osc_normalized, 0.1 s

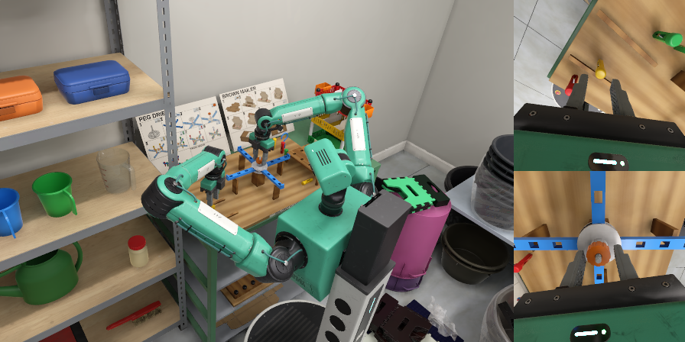R 536 -174 150, 1 0 -100, -100 1 -1, 43. L 493 135 121, 1 -1 -100, 33 -94 2, 34. Base. Camera -418 921 1166, 53 -60 -60, -71 -70 7

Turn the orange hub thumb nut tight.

[-0.001, 0.002, 0.000, 0.001, 0.001, 0.275, 0.21, 0.000, 0.000, 0.000, 0.000, 0.000, 0.000, 0.37, 0.000, 0.000, 0.000]
